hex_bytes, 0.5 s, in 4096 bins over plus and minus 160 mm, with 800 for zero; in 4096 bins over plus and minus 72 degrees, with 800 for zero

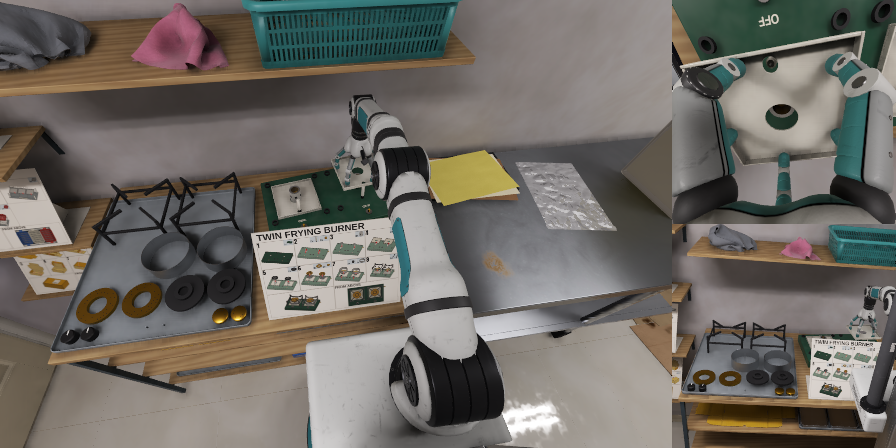R 82 744 806, 0 100 0, -69 0 73, 135, tips 0 -76 147, 76 -25 146, 44 61 147, -44 60 147, -72 -23 147. Base. Camera 896, 0 81 59, 100 0 0

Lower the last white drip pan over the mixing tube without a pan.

8017FE88480080080000480080080080080080080080080080080080080D7ED801800800800
